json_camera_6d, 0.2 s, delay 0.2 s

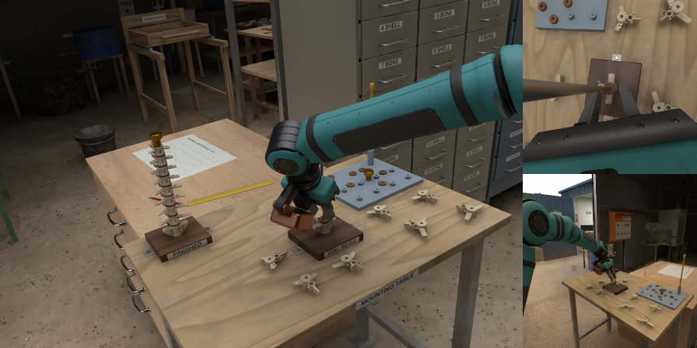R 135 86 1003, 36 60 71, 77 24 -59, 33. Camera 605, -10 -90 -43
{"arm": {"position": [0.135, 0.086, 1.003], "rotation": [0.520, -0.764, 0.381, 0.775, 0.235, -0.587], "gripper": 0.033}}

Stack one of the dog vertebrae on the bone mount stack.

{"arm": {"position": [0.190, 0.083, 0.955], "rotation": [0.515, -0.713, 0.476, 0.804, 0.208, -0.557], "gripper": 0.029}}
